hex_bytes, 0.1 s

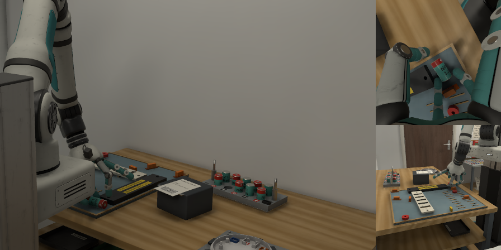R -227 596 1450, 40 88 -26, -75 47 47, 62, tips 0 -39 147, 113 -37 129, 23 32 147, -24 32 146, -113 -37 129. Base. Camera 644, 1 26 97, 100 -4 0

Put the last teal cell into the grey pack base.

8018108168008008009A7800800800800800800800800800800800800800800800800800800
